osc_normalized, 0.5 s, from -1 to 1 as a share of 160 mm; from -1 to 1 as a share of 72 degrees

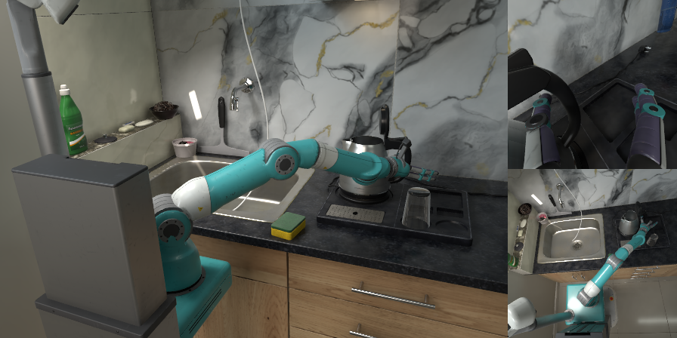R 613 -506 134, 83 -52 -21, -56 -80 -23, 106, tips 0 -64 122, 10 62 123, -10 62 123. Camera -629 -535 594, 85 38 -36, 39 -92 -5

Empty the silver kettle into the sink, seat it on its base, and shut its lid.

[0.142, -0.058, -0.004, -0.030, -0.084, -0.009, -1.00, 0.000, 0.000, 0.000, 0.000, 0.000, 0.000, 0.000, 0.000, 0.000]
